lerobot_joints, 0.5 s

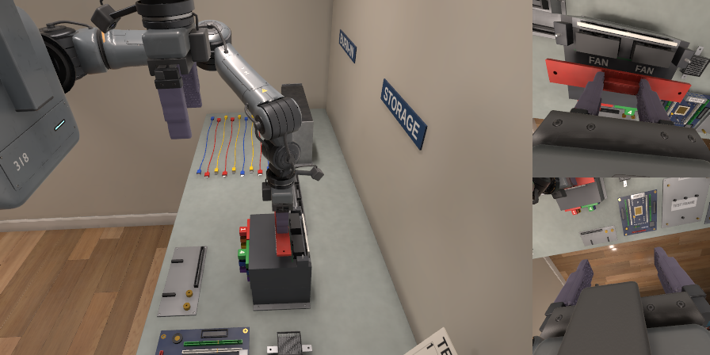R joints 167 13 -135 114 -39 60 -172, 381 -88 597, 0 0 -100, 0 -100 0, 94. L joints 90 16 -111 79 -70 4 -26, 527 89 211, -1 0 -100, 0 -100 0, 49. Torso joints 685. Base. Camera 499 -557 806, -1 82 -58, 100 -2 -4
{"right_j1.pos": 167.0, "right_j2.pos": 13.5, "right_j3.pos": -135.2, "right_j4.pos": 114.4, "right_j5.pos": -39.4, "right_j6.pos": 59.7, "right_j7.pos": -172.0, "right_grip.pos": 100, "left_j1.pos": 89.6, "left_j2.pos": 15.6, "left_j3.pos": -110.6, "left_j4.pos": 79.0, "left_j5.pos": -69.7, "left_j6.pos": 3.8, "left_j7.pos": -26.0, "left_grip.pos": 52, "t1.pos": 685.0, "forward.pos": 0.0, "left.pos": 0.0, "turn_left.pos": 0.0}

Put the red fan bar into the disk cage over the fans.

{"right_j1.pos": 166.9, "right_j2.pos": 13.6, "right_j3.pos": -135.2, "right_j4.pos": 114.6, "right_j5.pos": -39.3, "right_j6.pos": 59.4, "right_j7.pos": -171.9, "right_grip.pos": 100, "left_j1.pos": 89.7, "left_j2.pos": 12.9, "left_j3.pos": -112.3, "left_j4.pos": 71.9, "left_j5.pos": -68.6, "left_j6.pos": 6.5, "left_j7.pos": -29.5, "left_grip.pos": 43, "t1.pos": 686.6, "forward.pos": 0.1, "left.pos": 0.0, "turn_left.pos": 0.0}
